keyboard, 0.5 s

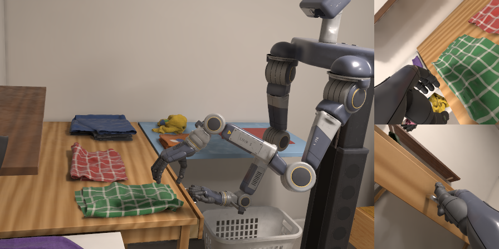R 82 785 1562, -81 53 -23, -51 -85 -16, 0, tips 54 100 78, 22 60 95, 4 58 92, -12 63 98, -31 63 74. L -13 540 1260, -7 100 -1, 99 7 11, 51, tips 14 -14 124, 21 -79 125, 4 -80 125, -12 -80 121, -28 -82 110. Base. Camera 1493, 2 27 96, 100 -9 0

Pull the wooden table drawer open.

R> d43 w13
